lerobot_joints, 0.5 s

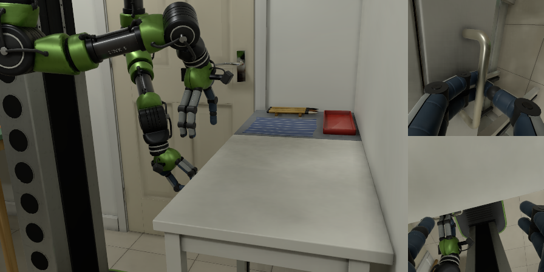R joints -17 -12 114 35 -83 119, 381 -61 952, 0 0 -100, -17 -99 0, 109, tips 0 -64 146, 12 63 147, -12 63 147. L joints -55 -18 75 -9 -52 60, 308 72 726, 75 0 -66, -66 0 -75, 0, tips 0 8 144, 12 3 144, -12 3 144. Torso joints 772. Base. Camera 659 -854 1154, -31 91 -27, 95 32 -4
{"right_j1.pos": -17.4, "right_j2.pos": -11.9, "right_j3.pos": 114.3, "right_j4.pos": 35.1, "right_j5.pos": -83.0, "right_j6.pos": 118.9, "right_grip.pos": 87, "right_thumb_x.pos": 0.0, "right_thumb_y.pos": -63.6, "right_thumb_z.pos": 145.8, "right_index_x.pos": 11.5, "right_index_y.pos": 63.4, "right_index_z.pos": 146.6, "right_middle_x.pos": -11.5, "right_middle_y.pos": 62.6, "right_middle_z.pos": 146.6, "left_j1.pos": -54.6, "left_j2.pos": -18.3, "left_j3.pos": 75.0, "left_j4.pos": -9.1, "left_j5.pos": -51.8, "left_j6.pos": 59.9, "left_grip.pos": 0, "left_thumb_x.pos": 0.0, "left_thumb_y.pos": 7.9, "left_thumb_z.pos": 144.2, "left_index_x.pos": 11.5, "left_index_y.pos": 2.8, "left_index_z.pos": 144.2, "left_middle_x.pos": -11.5, "left_middle_y.pos": 2.8, "left_middle_z.pos": 143.9, "t1.pos": 771.7, "forward.pos": 0.0, "left.pos": 0.0, "turn_left.pos": 0.0}

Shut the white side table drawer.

{"right_j1.pos": -17.4, "right_j2.pos": -11.9, "right_j3.pos": 114.2, "right_j4.pos": 35.1, "right_j5.pos": -82.9, "right_j6.pos": 118.9, "right_grip.pos": 87, "right_thumb_x.pos": 0.0, "right_thumb_y.pos": -63.8, "right_thumb_z.pos": 145.7, "right_index_x.pos": 11.5, "right_index_y.pos": 63.4, "right_index_z.pos": 146.7, "right_middle_x.pos": -11.5, "right_middle_y.pos": 63.0, "right_middle_z.pos": 147.0, "left_j1.pos": -50.5, "left_j2.pos": -17.1, "left_j3.pos": 74.4, "left_j4.pos": -9.4, "left_j5.pos": -51.5, "left_j6.pos": 56.0, "left_grip.pos": 0, "left_thumb_x.pos": 0.0, "left_thumb_y.pos": -14.3, "left_thumb_z.pos": 131.3, "left_index_x.pos": 11.5, "left_index_y.pos": 16.0, "left_index_z.pos": 135.9, "left_middle_x.pos": -11.5, "left_middle_y.pos": 14.1, "left_middle_z.pos": 136.3, "t1.pos": 772.2, "forward.pos": -0.1, "left.pos": -0.1, "turn_left.pos": 0.0}
